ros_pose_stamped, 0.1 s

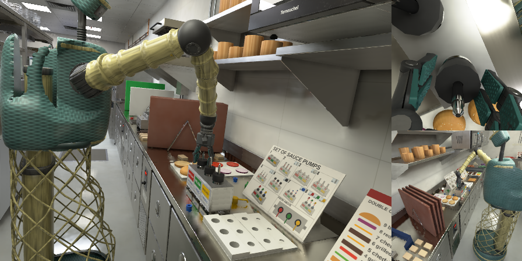R 608 -351 149, 0 1 -100, -62 79 1, 66. Base. Camera -57 -1420 544, 48 86 -19, 88 -47 11
pose: {position: {x: 0.6078, y: -0.3510, z: 0.1489}, orientation: {x: -0.326, y: 0.945, z: 0.006, w: 0.002}}
gripper: {position: 0.0656}
base: {forward: 0.0000, left: 0.0000, turn_left: 0.000}

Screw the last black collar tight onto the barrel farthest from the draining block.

pose: {position: {x: 0.6074, y: -0.3509, z: 0.1504}, orientation: {x: -0.339, y: 0.941, z: 0.007, w: 0.002}}
